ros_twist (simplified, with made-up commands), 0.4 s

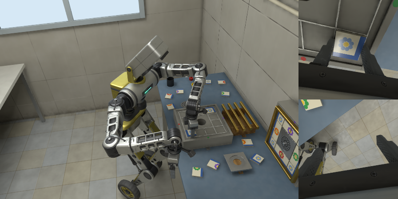R 467 -327 156, 0 0 -100, 33 -94 0, 110. L 414 -18 93, 0 0 -100, 63 -77 0, 55. Base. Camera 828 -993 1161, -46 64 -61, 84 53 -8

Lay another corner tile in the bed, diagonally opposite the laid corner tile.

right_twist: {linear: {x: 0.000, y: 0.000, z: 0.000}, angular: {x: 0.00, y: 0.00, z: 0.00}}
right_gripper: {position: 0.110}
left_twist: {linear: {x: 0.000, y: 0.000, z: 0.000}, angular: {x: 0.00, y: 0.00, z: -0.02}}
left_gripper: {position: 0.070}
cmd_vel: {linear: {x: 0.000, y: 0.000}, angular: {z: 0.000}}
